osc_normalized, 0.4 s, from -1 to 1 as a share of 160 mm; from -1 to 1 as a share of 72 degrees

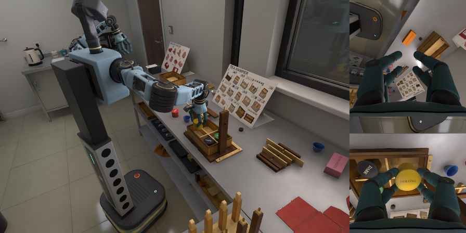R 316 -427 128, 4 12 -99, 32 94 12, 35, tips 19 -25 130, 19 26 131, -19 26 131, -19 -25 131. L 412 296 400, 23 -18 -96, 93 32 16, 22, tips 19 19 131, 19 -19 131, -19 -19 131, -19 19 131. Base. Camera -385 -992 753, 57 61 -54, 69 -72 -9

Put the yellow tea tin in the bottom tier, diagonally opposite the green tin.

[-0.006, -0.001, 0.000, 0.000, 0.000, 0.000, 0.64, -0.003, -0.031, 0.013, 0.006, 0.040, 0.021, 0.006, 0.040, 0.015, 0.006, -0.035, 0.020, -0.002, -0.001, 0.001, 0.000, 0.000, 0.000, 0.61, 0.000, 0.000, 0.000, 0.000, 0.000, 0.000, 0.000, 0.000, 0.000, 0.000, 0.000, 0.000, 0.000, 0.000, 0.000]
